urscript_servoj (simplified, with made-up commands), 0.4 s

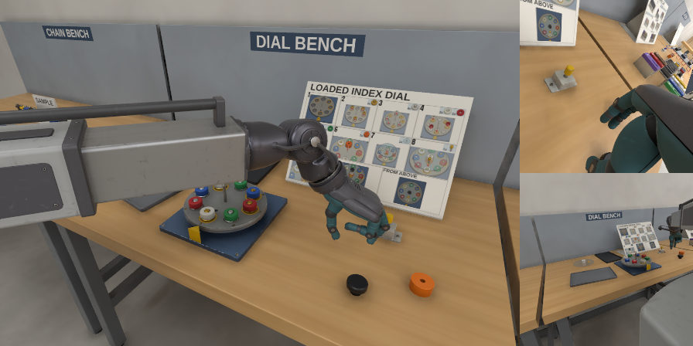R joints 38 86 178 -19 -54 33, 624 -499 89, 0 1 -100, 43 -90 -1, 48, tips 15 16 122, 23 79 123, 7 79 123, -9 31 78, -18 32 70. Torso joints 618. Base. Camera 138 -590 494, 74 45 -50, 50 -86 -3
servoj([0.6698, 1.4991, 0.178, -0.3288, -0.9429, 0.5795])
rq_move(123)
set_thumb([0.015, 0.016, 0.122])
set_index([0.023, 0.079, 0.123])
set_middle([0.007, 0.079, 0.123])
set_ring([-0.009, 0.031, 0.078])
set_little([-0.018, 0.032, 0.070])
set_torso([0.618])
set_base([0.000, 0.000, 0.0000])

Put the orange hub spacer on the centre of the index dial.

servoj([0.7941, 1.4820, 0.245, -0.1168, -0.8468, 0.1990])
rq_move(124)
set_thumb([0.015, 0.017, 0.122])
set_ring([-0.009, 0.031, 0.077])
set_base([0.000, 0.000, -0.0001])
